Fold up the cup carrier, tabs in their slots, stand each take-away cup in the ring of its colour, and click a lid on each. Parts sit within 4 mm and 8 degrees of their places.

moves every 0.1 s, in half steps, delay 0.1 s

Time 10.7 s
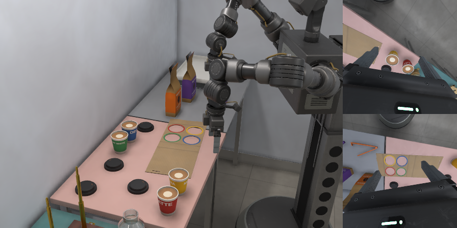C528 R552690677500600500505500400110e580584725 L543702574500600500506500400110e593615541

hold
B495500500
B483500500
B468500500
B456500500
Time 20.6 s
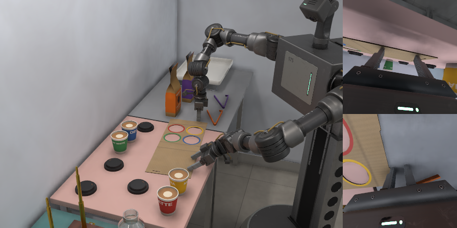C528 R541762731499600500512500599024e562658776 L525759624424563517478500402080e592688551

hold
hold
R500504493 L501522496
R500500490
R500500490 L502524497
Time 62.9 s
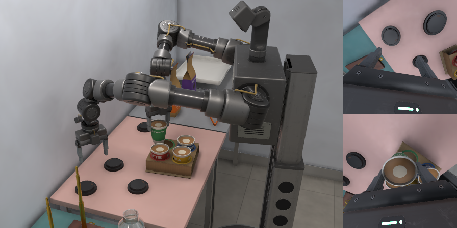C528 R491727647499600500585501553082e499633701 L426726584500600500585500553094e476636553

R527498497
hold
hold
R501500498
hold
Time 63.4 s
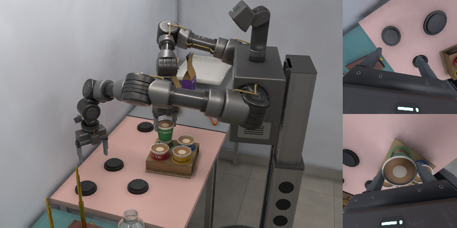C528 R496727646499600500585500553082e499633701 L426726584500600500585500553094e476636553

hold
hold
R500524500
R500552500
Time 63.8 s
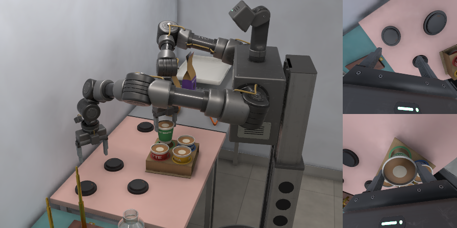C528 R496727646499600500585500553082e499634701 L426726584500600500585500553094e476636553

R501564498
R501560498
R503546500e495532497
R502528501500500500500e498518496
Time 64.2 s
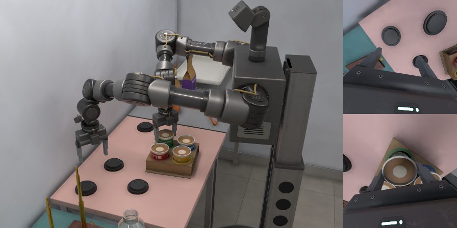C528 R497741646500600500585500553082e497644700 L426726584500600500585500553094e476636553

R502514501e500512497
R501508498500500500512e499506502
R500504500
hold
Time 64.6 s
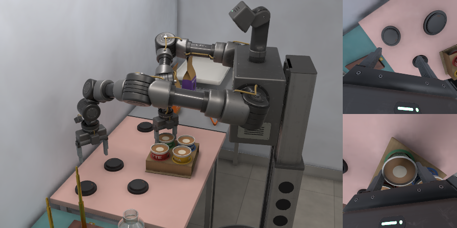C528 R497744646500600500585500553082e496647699 L426726584500600500585500553094e476636553

hold
hold
hold
R500464500
R499432502500500500490
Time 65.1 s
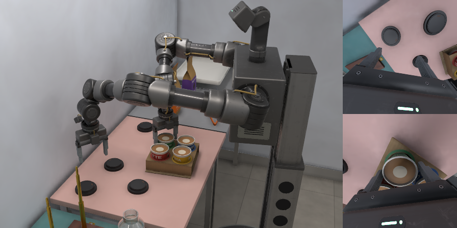C528 R497744646500600500585500553094e497645700 L426726584500600500585500553094e476636553

R494426515
R487442535
R472474564
R461508587e527496573
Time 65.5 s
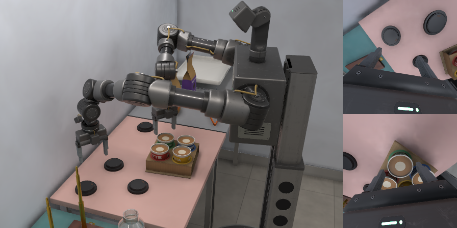C528 R494730651500600500585500553084e500636708 L426726584500600500585500553094e476636553

R455524598
R455526598
R458532595
R459538593
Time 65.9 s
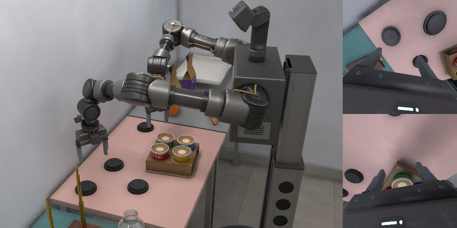C528 R486734669500600500585500553084e505638720 L426726584500600500585500553094e476636553

R459542593
R459542593
R459542593e520522534
R460540589e514520522
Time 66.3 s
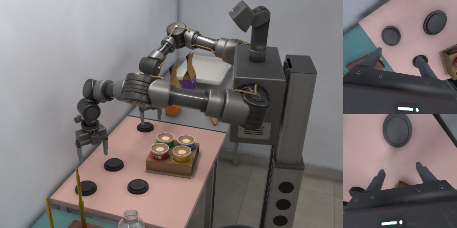C528 R477743690500600500585500553084e511644731 L426726584500600500585500553094e476636553

R468534573e510520514
R476524552e506516509
R487510525e502504504
R497502508
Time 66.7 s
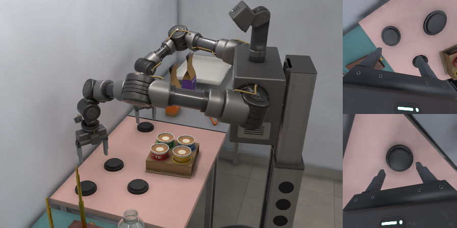C528 R470750706500600500585500553084e513648734 L426726584500600500585500553094e476636553

hold
hold
hold
R500524500500498500496
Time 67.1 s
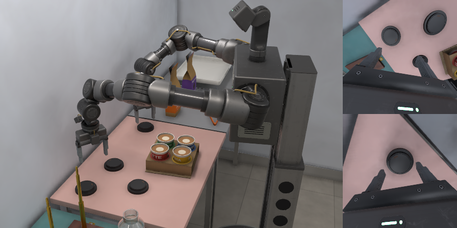C528 R469750707500600500585500553084e513648735 L426726584500600500585500553094e476636553

R500546500
R502546501
R500528500
R500512500
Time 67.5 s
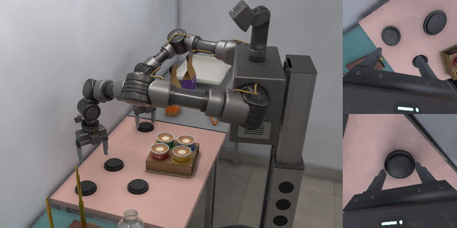C528 R469758707500600500584500553080e512653733 L426726584500600500585500553094e476636553

R501504498
hold
R500498500500500500491
hold
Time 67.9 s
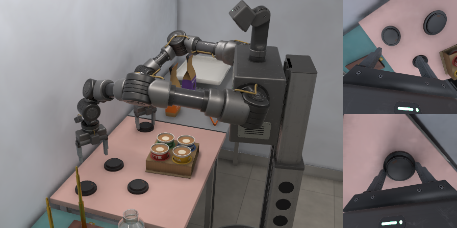C528 R470759707500600500584500554080e512655733 L426726584500600500585500553094e476636553

R500500500
hold
hold
hold
R505474493
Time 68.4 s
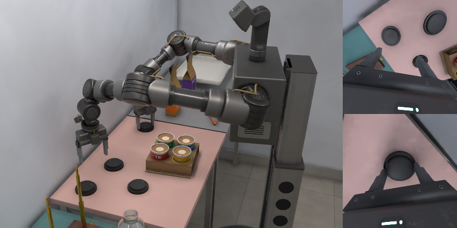C528 R470759707500600500584500554072e512654733 L426726584500600500585500553094e476636553

R512448484
R528440464
R544448445
R551452431
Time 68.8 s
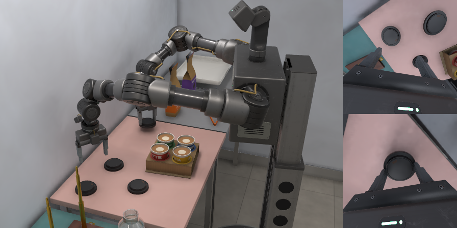C528 R474749701500600500584500554072e513649735 L426726584500600500585500553094e476636553

R555456426498500499500e496468492
R557458425e489468480
R557458425
R557458423
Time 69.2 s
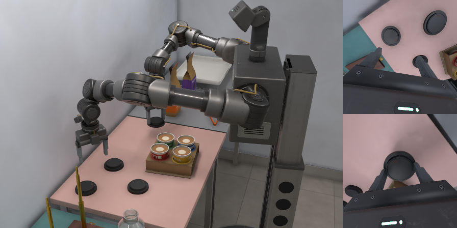C528 R486740686500600500584501554072e513642733 L426726584500600500585500553094e476636553

R558460424
R560466422
R558472421
R559480419
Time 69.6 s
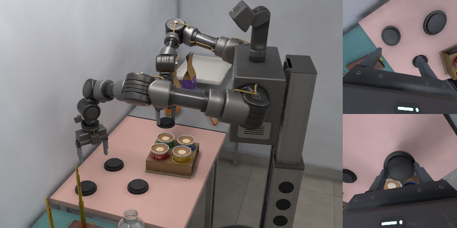C528 R500731667500600500585500553072e506636722 L426726584500600500585500553094e476636553

R560488418e464484419
R562492419
R563490417
R563492417
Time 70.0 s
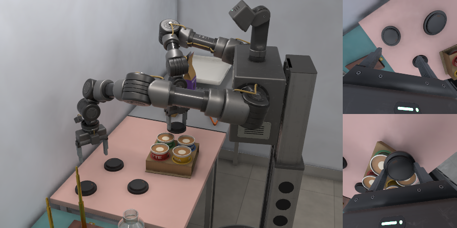C528 R511729651500600500584500554072e501634708 L426726584500600500585500553094e476636553

R557492425
R546494442
R529496462
R514498483
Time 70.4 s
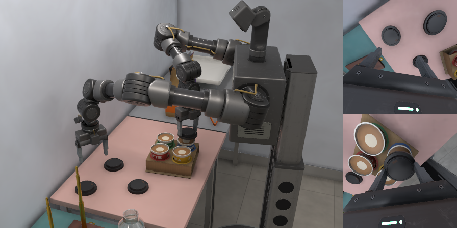C528 R523727636500600500584500554072e496632684 L426726584500600500585500553094e476636553

hold
hold
hold
R500500500500502500500
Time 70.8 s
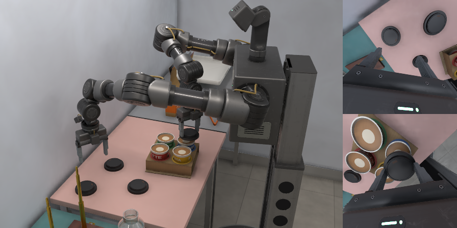C528 R523727636500600500584500554072e496632683 L426726584500600500585500553094e476636553

hold
R500500500
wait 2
R494510508
R489520519
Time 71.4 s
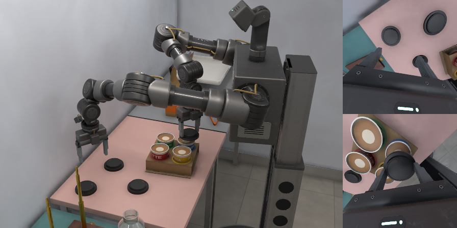C528 R523727636500600500585500553072e496633684 L426726584500600500585500553094e476636553

R486524527
R486524524
R491522513
R498522503
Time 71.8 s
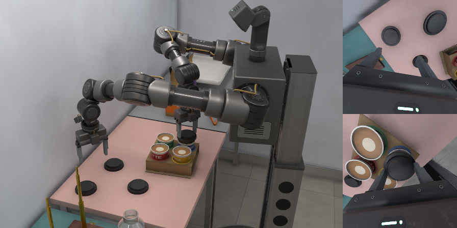C528 R520732640500600500585500553072e496637689 L426726584500600500585500553094e476636553

R501520498
R501520498
R502520501
R500520500e498512496
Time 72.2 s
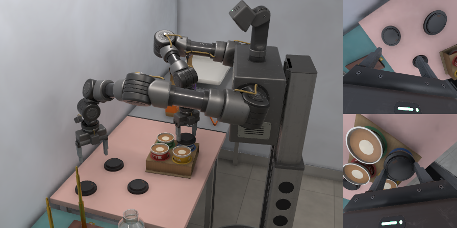C528 R520737641500600500585500553072e495642689 L426726584500600500585500553094e476636553

R500516500
R500516500500500500497
hold
hold
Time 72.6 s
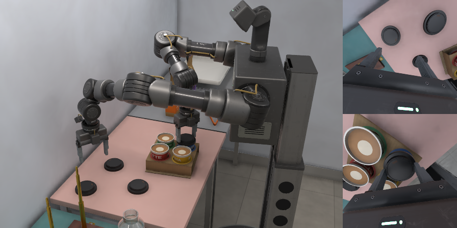C528 R520738641500600500585500553073e495642689 L426726584500600500585500553094e476636553

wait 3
R500506500
R500500500500500500509
R500498500
hold
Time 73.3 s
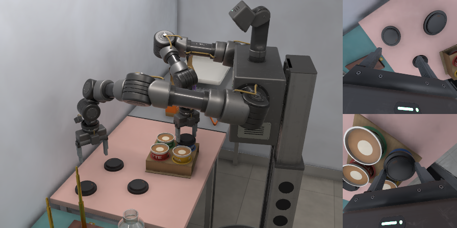C528 R520737641500600500585500553082e495642689 L426726584500600500585500553094e476636553

hold
R499496502 L498504499502498501490
R493474507 L487532494510490507500
R484452516 L476564486517482514500
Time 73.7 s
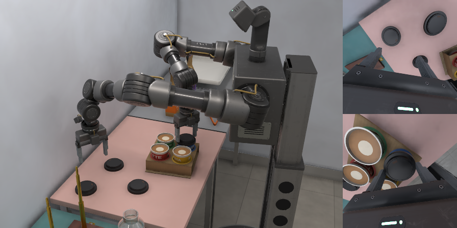C528 R520735642500600500585500553082e495640690 L425728584498600503583500555084e476638550

R466458537 L467586477523474519500
R446476560 L464592477527470521500
R433488578 L468578483522474518500
R429492584 L476556488515482513500
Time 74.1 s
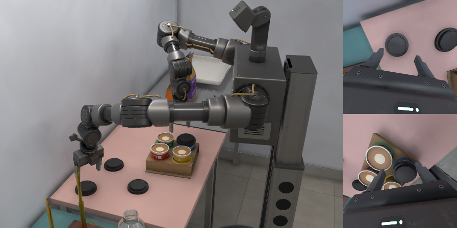C528 R509729653500600500585500553082e501634708 L418746579483597517571500570084e476652535

R429496584e537496587 L489528495509490509500
R427496583e537494572
R426494580e535492561
R428494581
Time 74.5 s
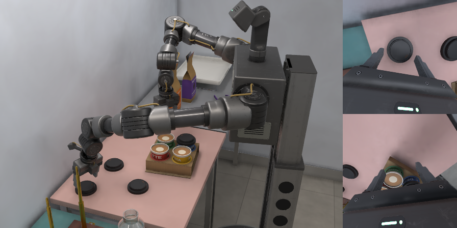C528 R495728669500600500585500553082e507633721 L416750579479596520568500573084e476655532

R428494581
R427496583
R428494581
R430494578
